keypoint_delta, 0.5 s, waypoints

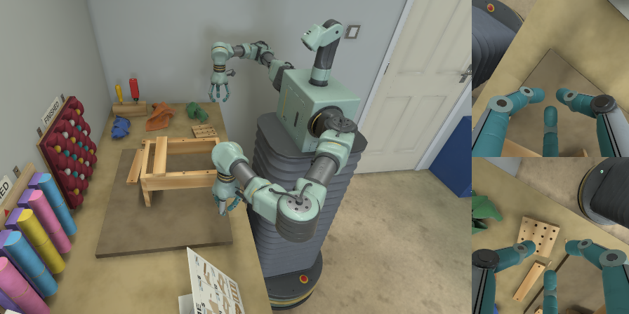R -50 666 1316, 0 100 0, 16 0 -99, 43, tips 0 -30 147, 26 15 147, -26 14 147. L 6 736 627, 0 100 0, -21 0 -98, 18, tips 0 17 147, 14 -9 147, -15 -8 147. Base. Camera 900, 4 63 78, 100 -6 0

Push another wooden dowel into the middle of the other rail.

R454609546504500473496500527t500514499i487492498m514492498 L500500500498500496500500505t500500500i500500500m500500500 B500500500
